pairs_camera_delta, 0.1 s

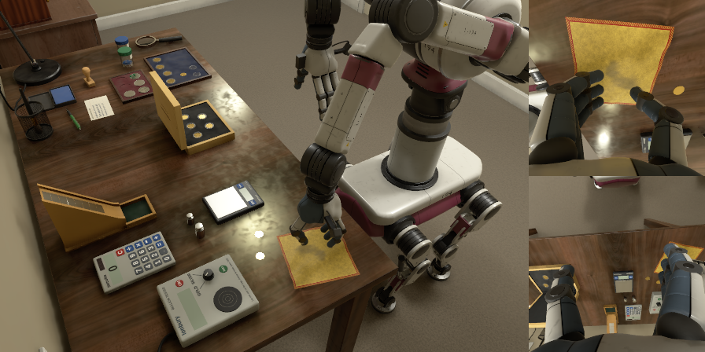R 125 -198 1124, 0 72 70, 49 61 -63, 126, tips 0 -75 145, 23 74 147, 0 74 147, -23 74 147. L 122 144 1046, 2 71 70, -97 18 -16, 39, tips 0 29 145, 23 -27 147, 0 -27 147, -23 -27 147. Camera 889, 0 -72 -70

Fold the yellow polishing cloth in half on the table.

R: position x=+0 y=+0 z=+0 | L: position x=+1 y=+0 z=+0 rotation rx=-0.1 ry=+0.0 rz=+0.0 grip=+1 thumb thumb_x=+0 thumb_y=+0 thumb_z=+0 index index_x=+0 index_y=-1 index_z=+0 middle middle_x=+0 middle_y=-1 middle_z=+0 ring ring_x=+0 ring_y=-1 ring_z=+0
